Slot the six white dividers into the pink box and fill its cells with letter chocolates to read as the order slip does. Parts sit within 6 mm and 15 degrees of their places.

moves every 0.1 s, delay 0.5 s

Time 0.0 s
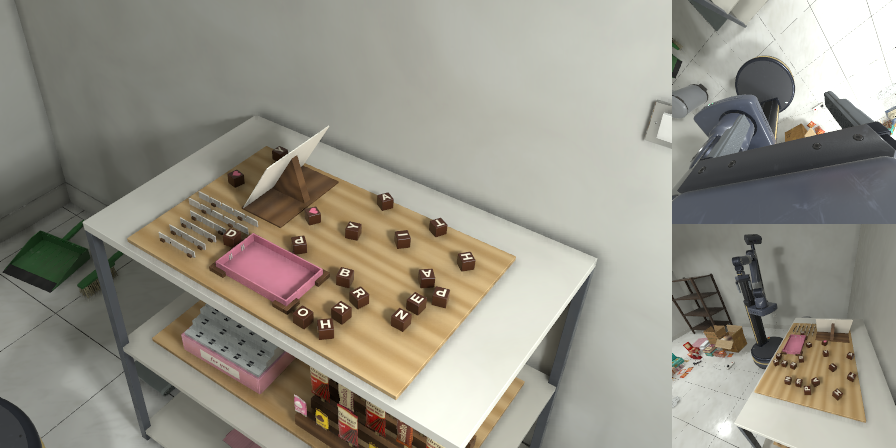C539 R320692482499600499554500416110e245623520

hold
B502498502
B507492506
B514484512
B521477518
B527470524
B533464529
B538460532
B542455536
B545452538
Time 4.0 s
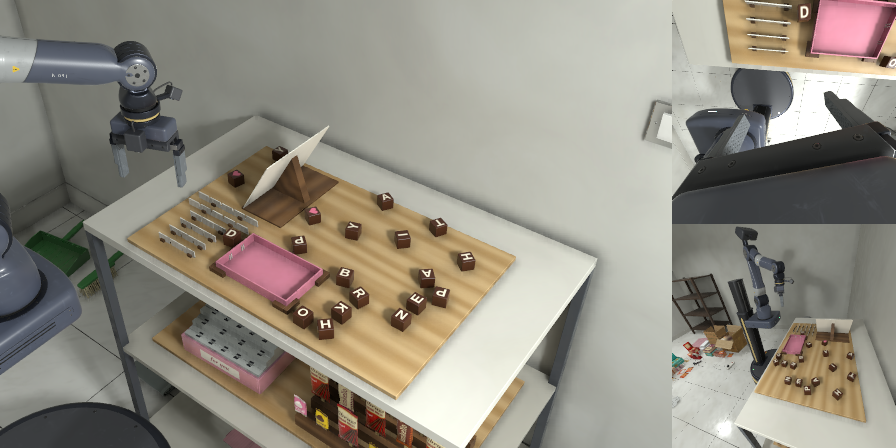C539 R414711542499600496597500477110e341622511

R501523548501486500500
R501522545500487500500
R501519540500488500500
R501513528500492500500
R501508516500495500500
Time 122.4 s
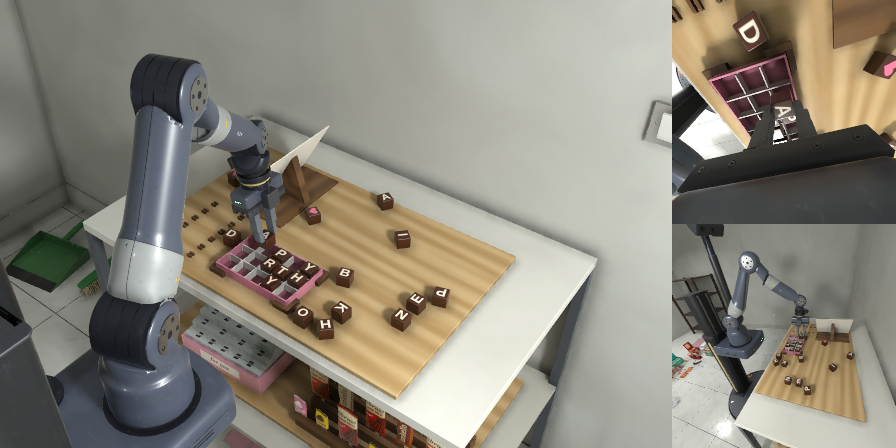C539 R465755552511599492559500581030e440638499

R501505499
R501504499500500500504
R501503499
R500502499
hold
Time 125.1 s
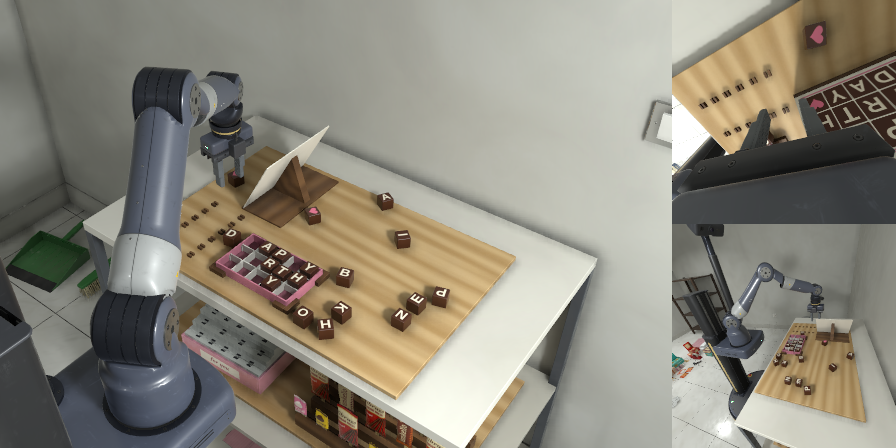C539 R441749597497600503570500572044e433652517

R501502507
hold
hold
hold
hold
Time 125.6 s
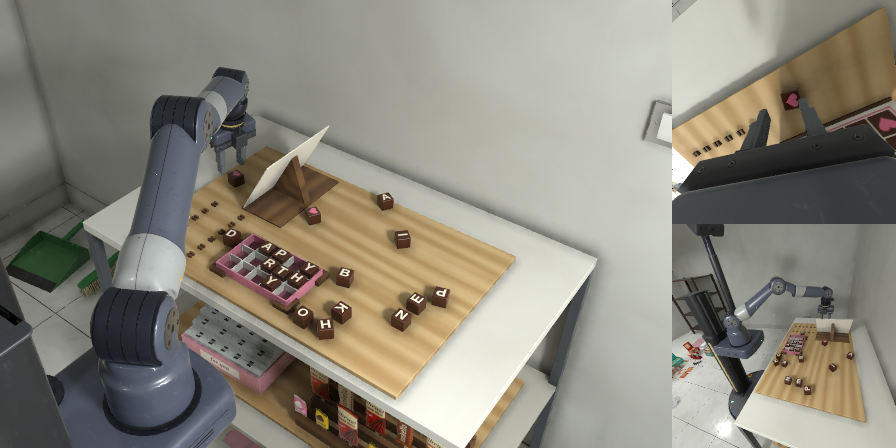C539 R439757618491599510574500567044e434673532

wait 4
R501498498
hold
hold
hold
R501502499
R503506500
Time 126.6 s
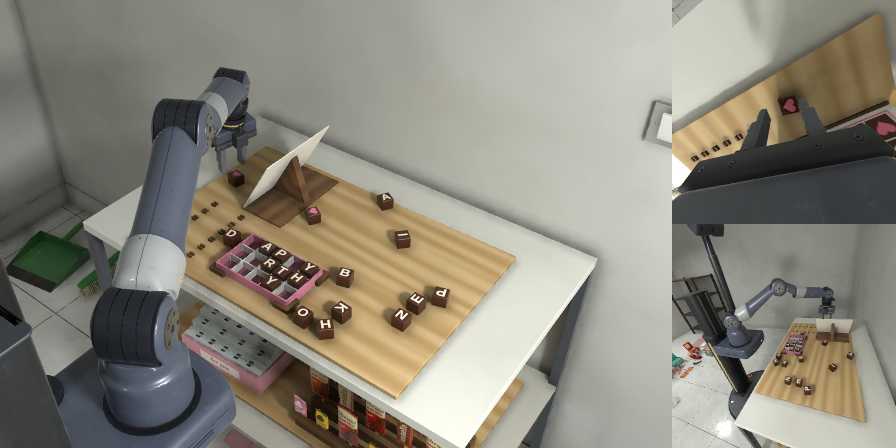C539 R439757620492599511574499567044e434675533

R504511500500500501500
R504513500
R502512500
R500507500500501500484
R500503499
hold
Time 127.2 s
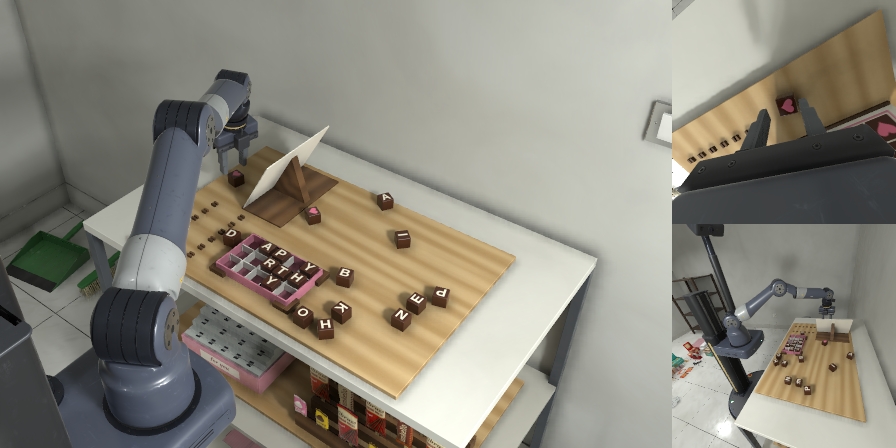C539 R440759620491599510575499567044e434676533

hold
R500499499
hold
hold
hold
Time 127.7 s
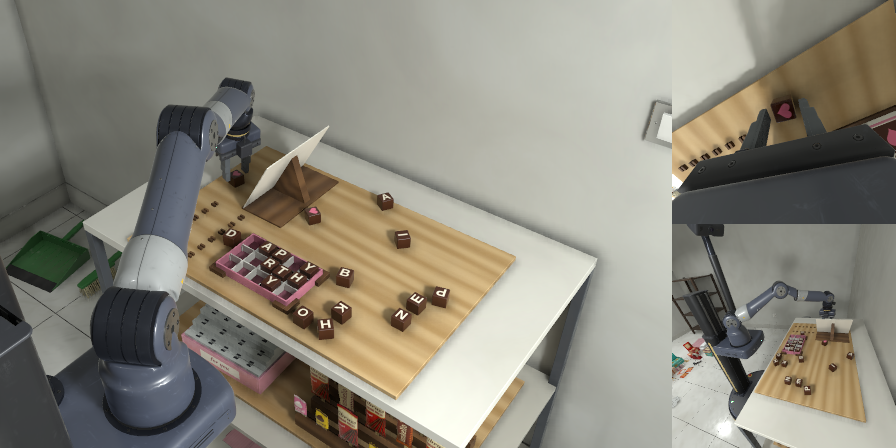C539 R441764620491599510575500566044e435679534

hold
R500494498
R500487498
R499477493501499500500
R497470486
R494472472500498500500
R491481460500497500500
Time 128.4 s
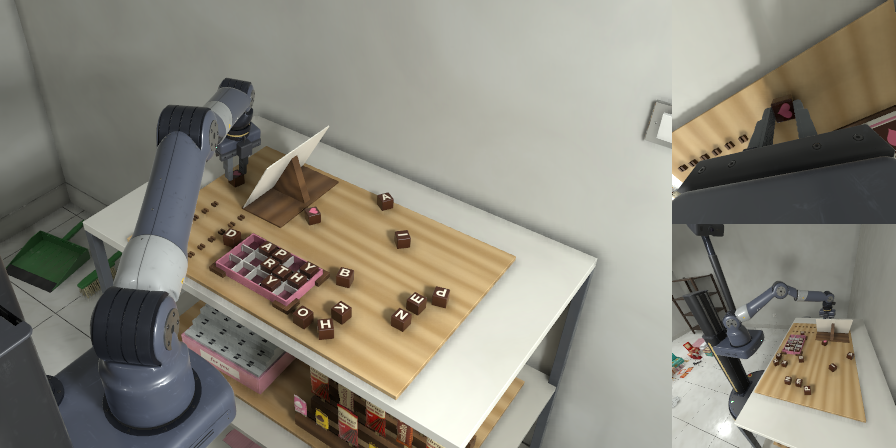C539 R441764620491599510575500566030e435679534

R490489453500496500500
R491495450499496500500
R493499449499496500500
R496500449500496500500
R500501447500496500500
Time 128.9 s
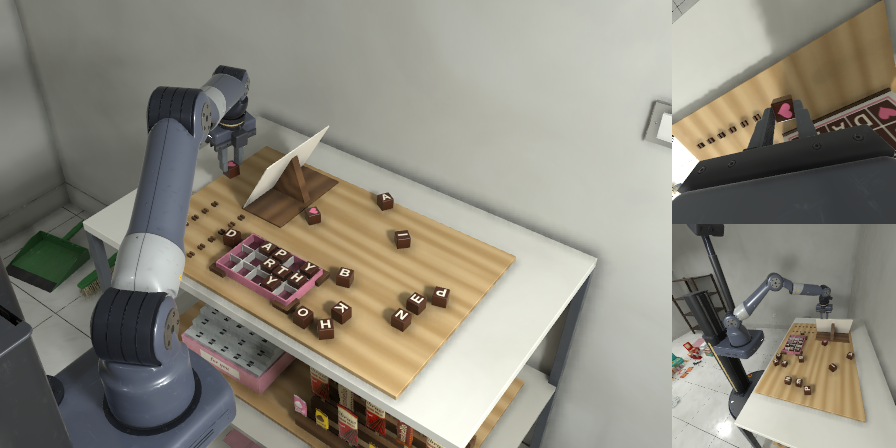C539 R439752612491599511573500568030e434667528

R504502447499496500500
R507502449499496500500
R510502449500496500500
R513502450500496500500
R515503451499496500500
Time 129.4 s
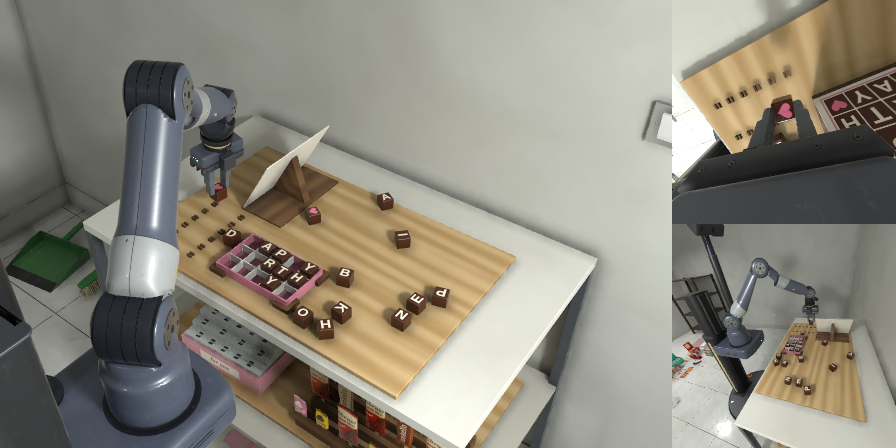C539 R435750585490599510568499573030e432646511

R515503455499497500500
R513502462500497500500
R509501474
R506501484
R503501492
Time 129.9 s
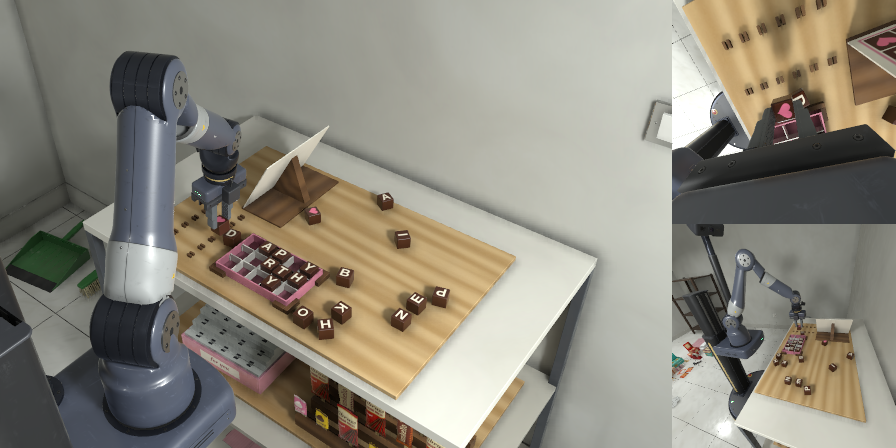C539 R440752558489599509562499578030e434635495

hold
R500499499
hold
hold
hold
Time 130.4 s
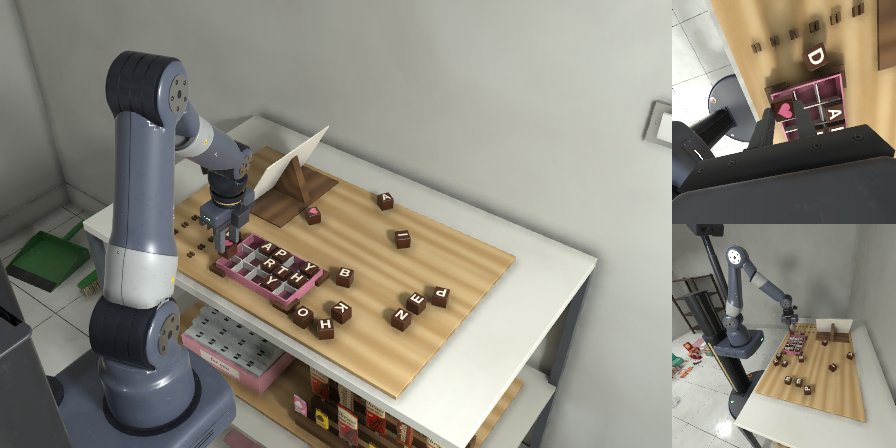C539 R446753543489599509559500580030e436630486

hold
hold
hold
R500500500
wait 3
R501503499500499500500
R501507499
R501510499
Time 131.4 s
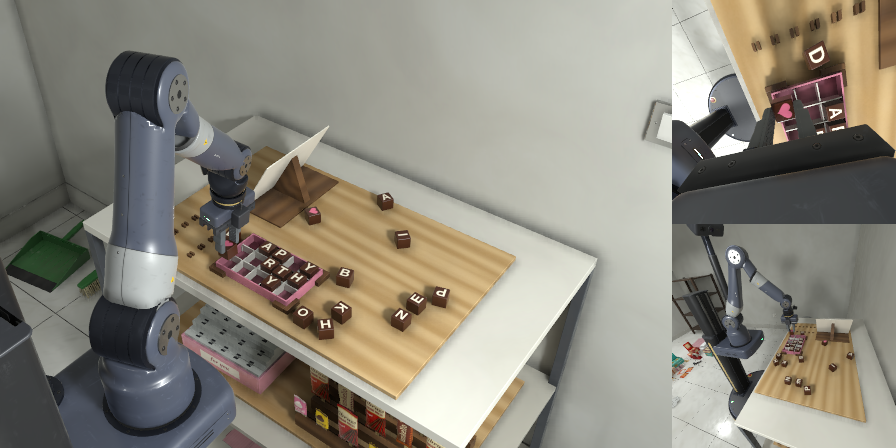C539 R446753543489599509559500580030e436630486

R501511500
R500510499
R499508499
R499507499
R499506499
R500506499
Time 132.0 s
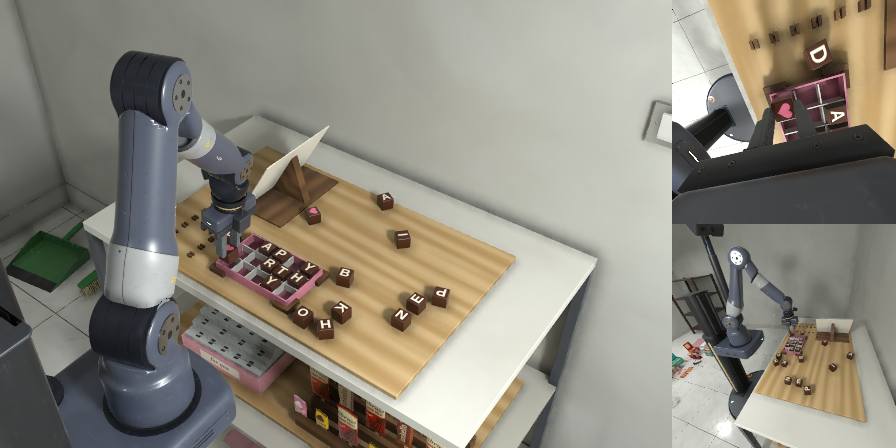C539 R446757543489599508559500581030e436631488

R500505499
R500504499
R500503499500500500504
R501502500
R501501500
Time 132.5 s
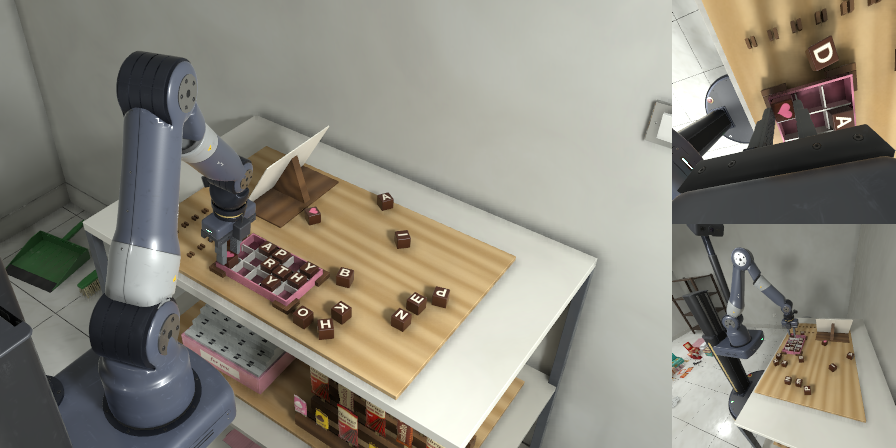C539 R445761543489599508559500581030e437633492

hold
R500500499
hold
hold
hold
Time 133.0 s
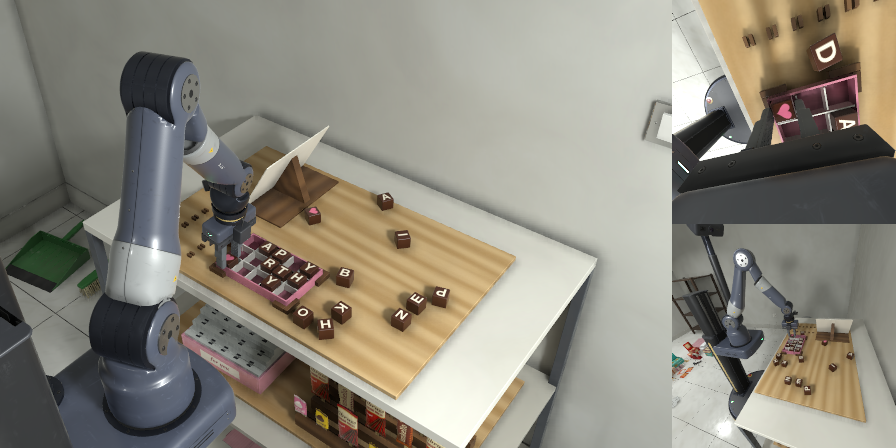C539 R445763543489599508559500581034e438634494

hold
R500495499
R500490500
R500485505500499499500
R499484512499496498510
R499488524497493496500
R498495534496492494500
R498500535496491494500
R499502531497492495500
R500502522499495496500
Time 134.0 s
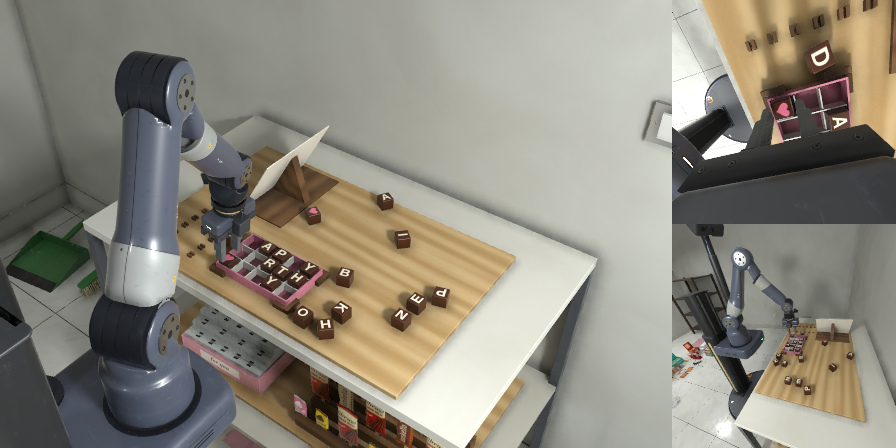C539 R445759545490599508558500582034e437633491

R500501512500497498500
R500500505500498499500
hold
R500499499
hold
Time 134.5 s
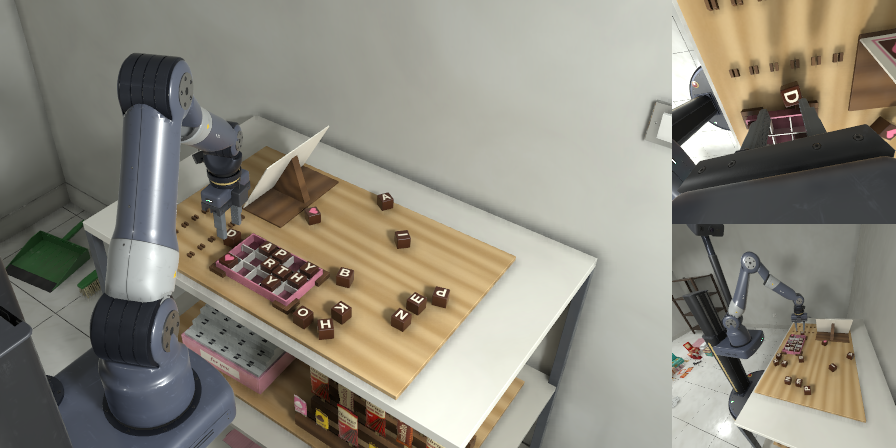C539 R445757561499600500545500589044e434638501

hold
hold
hold
R501502499
R501506500
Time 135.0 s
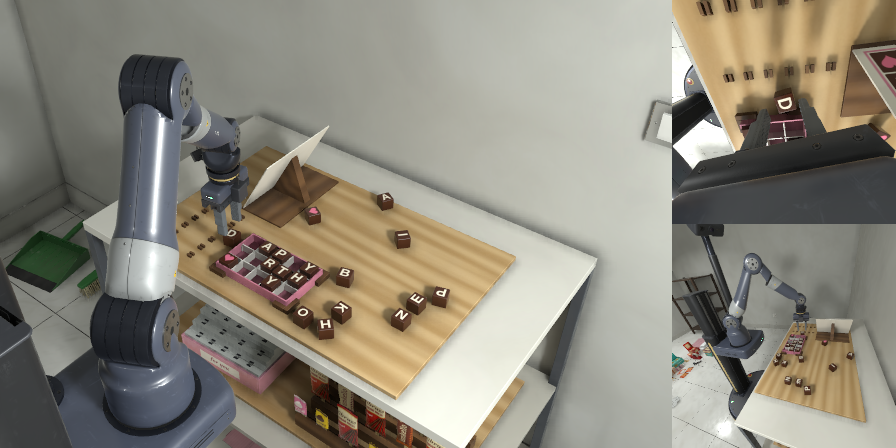C539 R444757564501600500543500590044e434640504

R501511500
R501514500
R501512499
R501508499
hold
R500501499
R500500499500500500484
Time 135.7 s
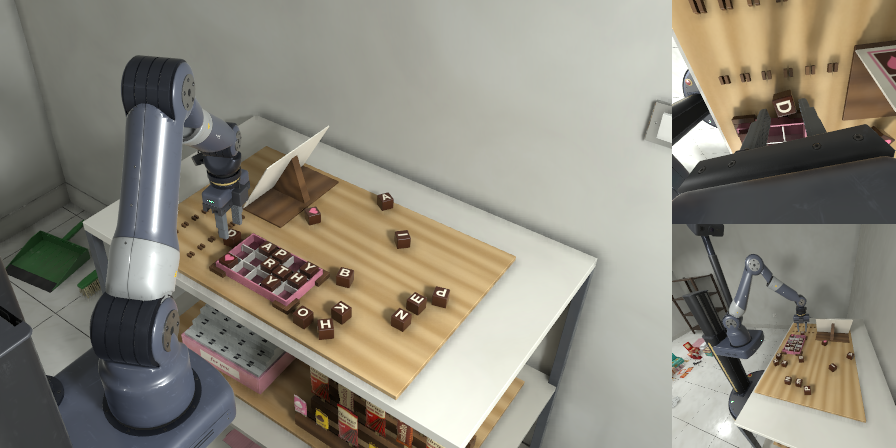C539 R445761564500600500543500590044e434641505

hold
hold
hold
hold
hold
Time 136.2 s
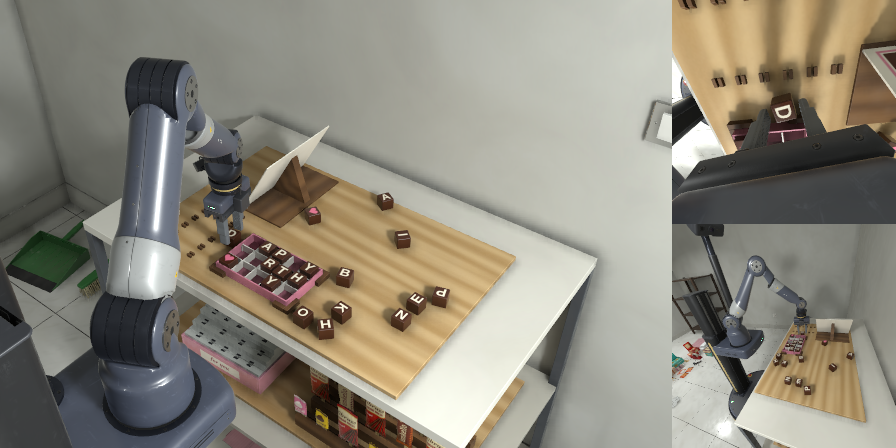C539 R445764564500600500543500590044e434643508

R500493499
R501486498
R503476491500502500500
R506471482500504500500
R510477468500506500500
R514488457500508500500
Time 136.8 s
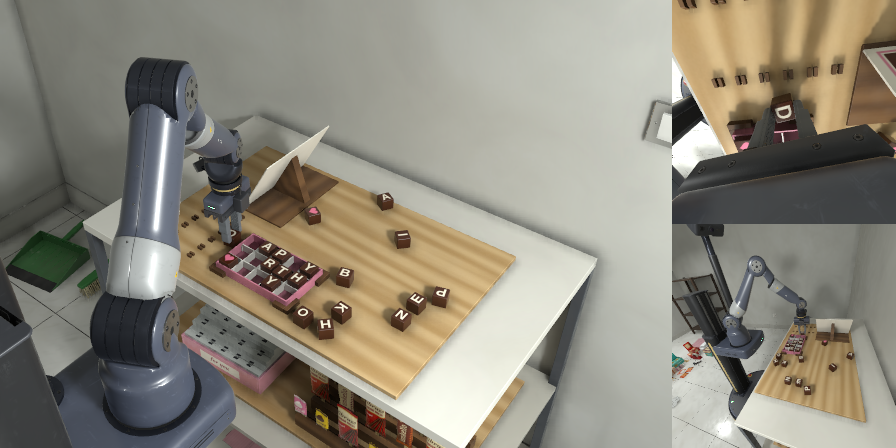C539 R445764564500600500543500590030e434643508

R515496453500508500500
R513501458500507500500
R510503469500506500500
R506502481500504500500
R503501490
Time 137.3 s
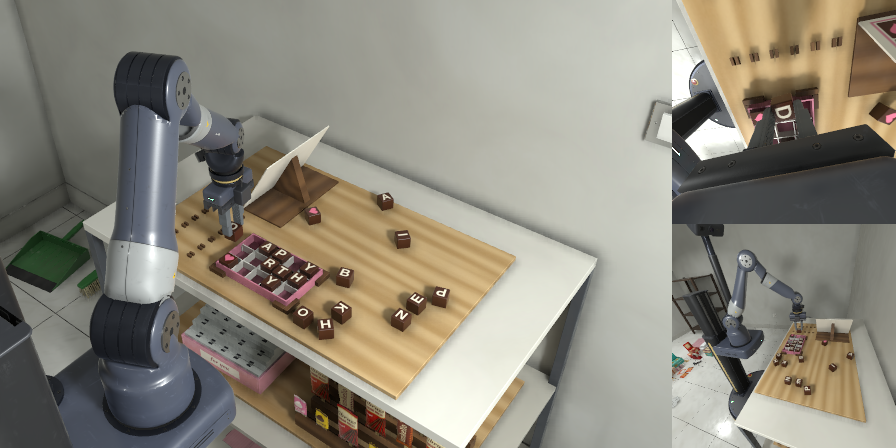C539 R448753554501600500549500587030e434636497

R501500497499500500500
hold
hold
R500499499
hold
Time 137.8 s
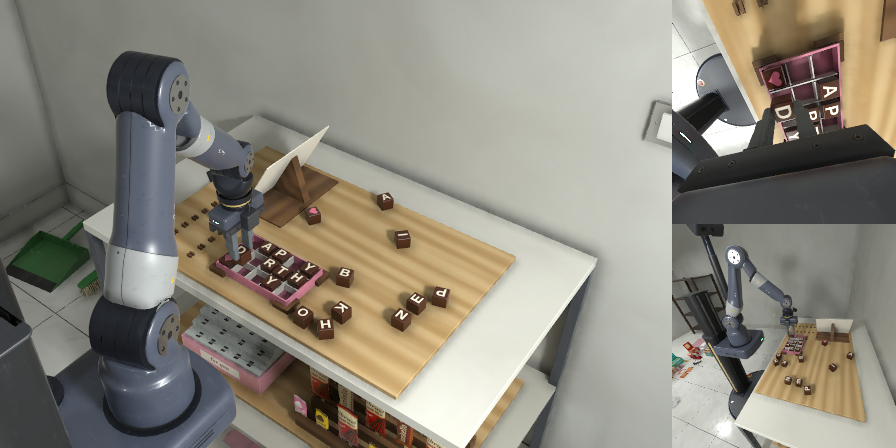C539 R454753537500600501558499581030e436630486

hold
R501503499
R501507499
R501510499
R500511499
R500511499
R500511499
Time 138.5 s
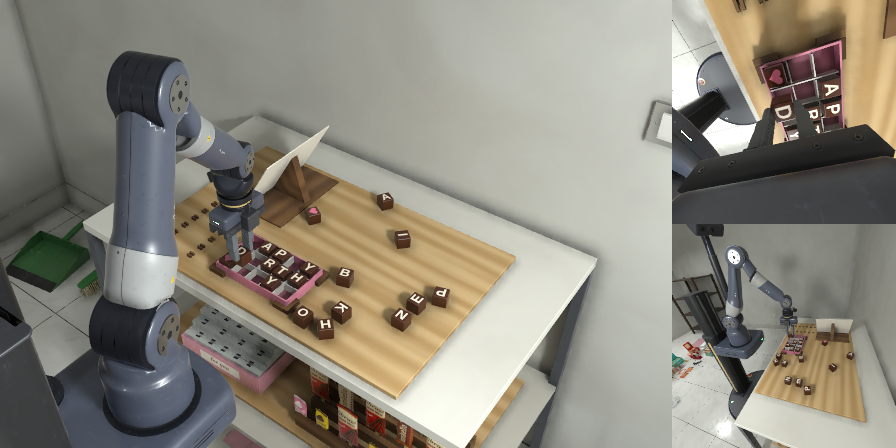C539 R454754537500600500558500581030e436630486

R500509499
R500507499
R500506500
R500505500500500500504
hold
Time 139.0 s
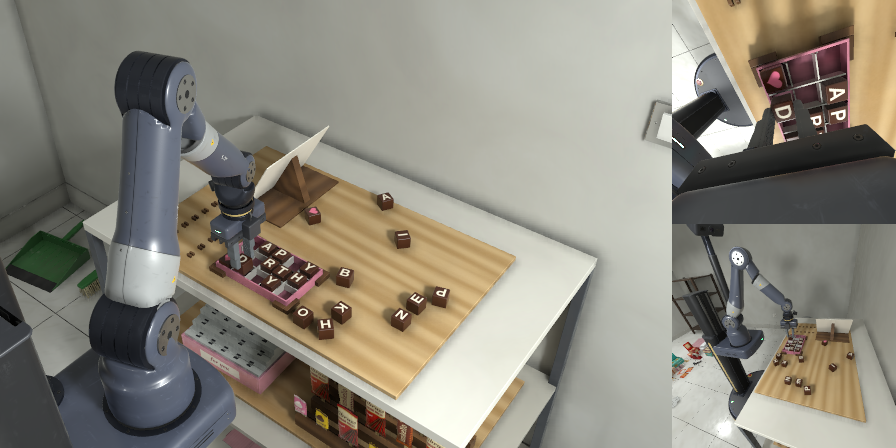C539 R454759537500600500558500581030e438632489

R501501499
hold
hold
hold
hold
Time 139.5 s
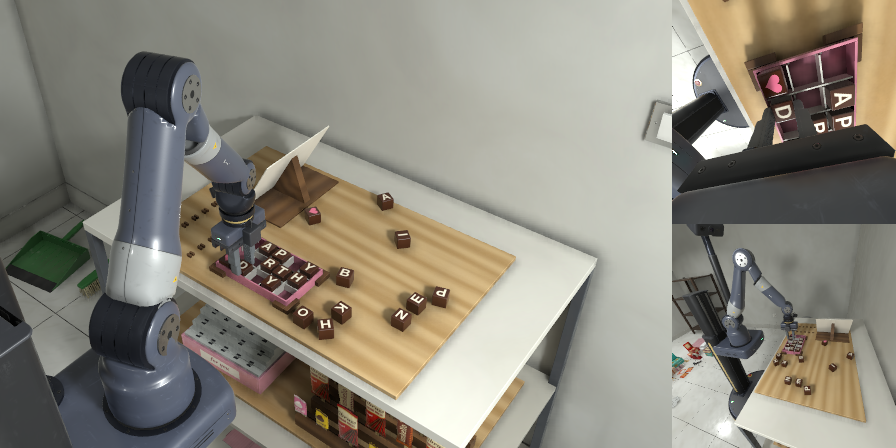C539 R454763537500600499558500581034e439634493

R500494499
R500488500501501500500
R504483506501502501500
R510481513501504502510
R518485523502508503500
R524491533504511504500
R529497539505513504500
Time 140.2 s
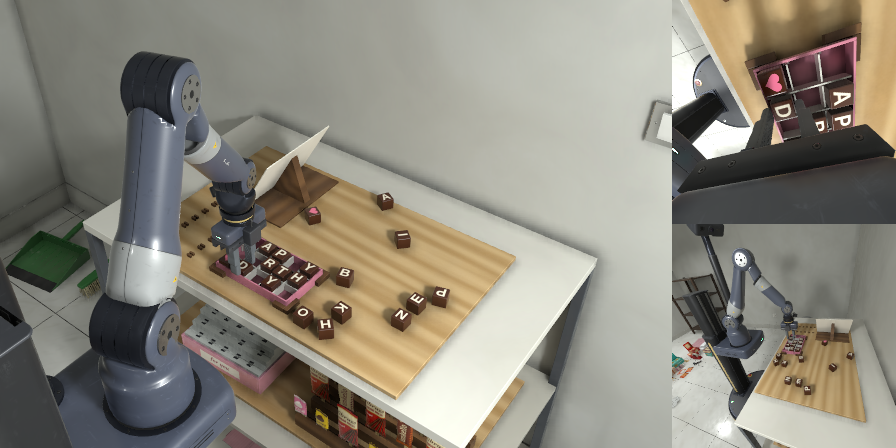C539 R454762537500600500558500581034e439634492

R530500540505514504500
R529502541505513505500
R529502540505513504500
R530501540506514503500
R529500540506513503500
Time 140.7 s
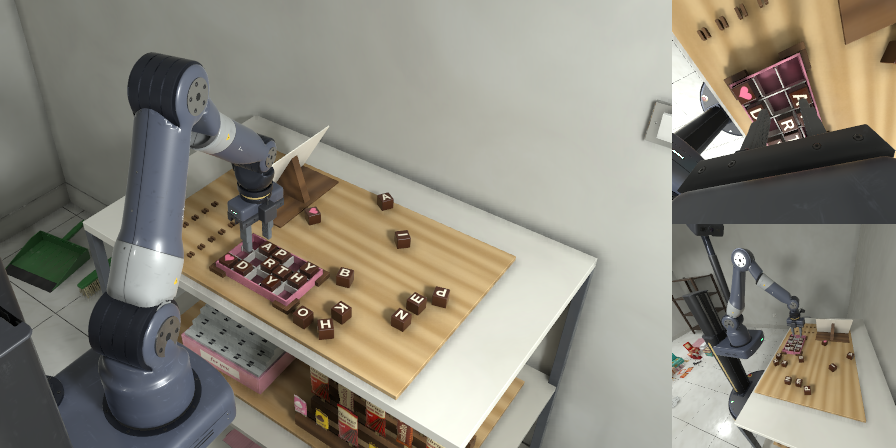C539 R462755550495600505569500572044e441634492

R527501537506512503500
R522501530505510502500
R516500521504507501500
R509499512503504501500
R504499504
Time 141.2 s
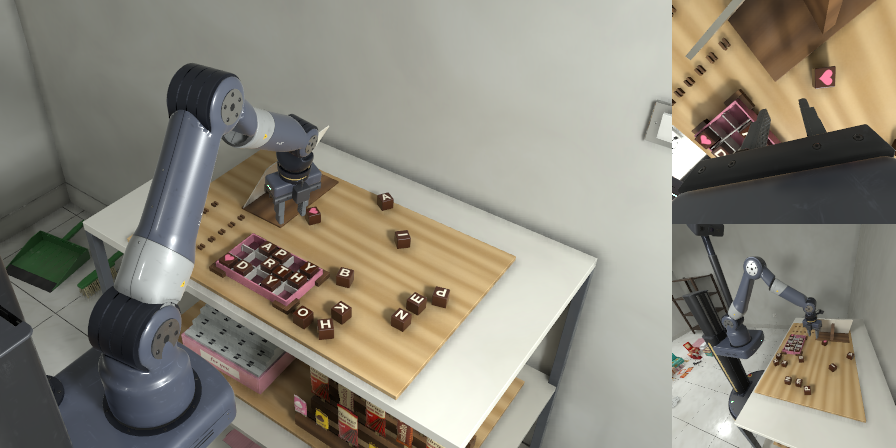C539 R478756572490598516585500552044e452644503

R501499500501501500500
hold
hold
hold
hold
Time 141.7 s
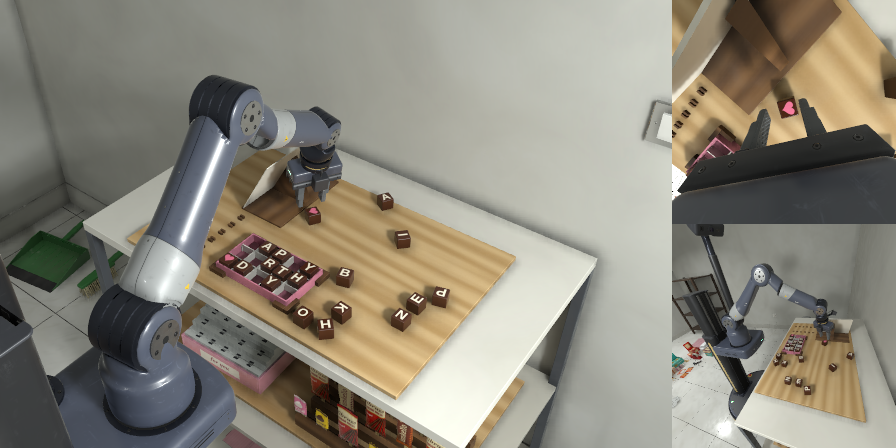C539 R487756585490597524592500540044e458653510

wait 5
R500502498
R500506498
R501511498
R502514498
R501512498
R500508499500500500484
R500504499
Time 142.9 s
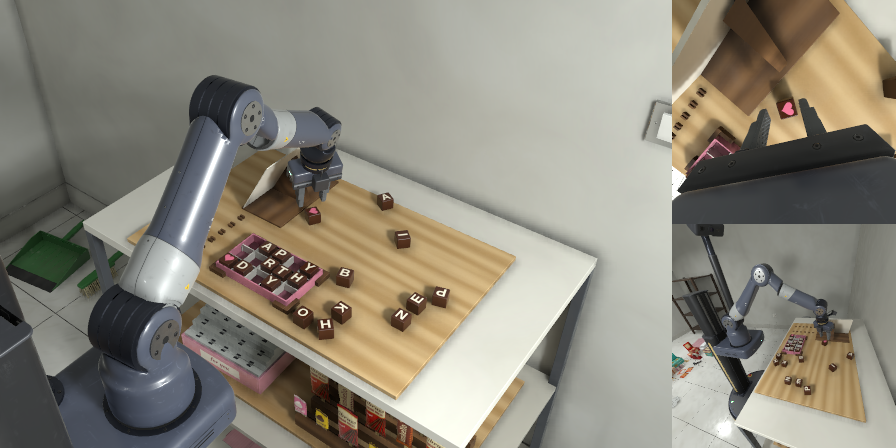C539 R487757585490597524592500539044e458653510

hold
R500499499
hold
hold
hold
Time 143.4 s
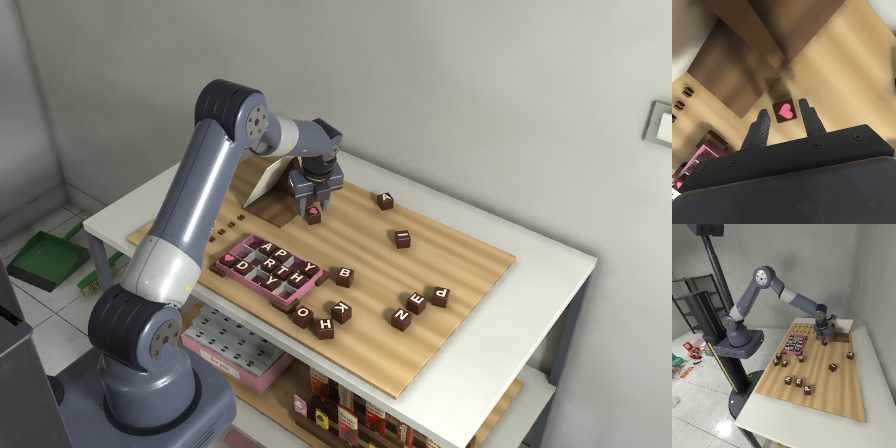C539 R488763585490597524592500540041e460656512

hold
R499492499
R499485498500499500500
R498475491500498500500
R497470482500496500500
R494473466500492500500
R491484453500489500500
R490494447500488500500
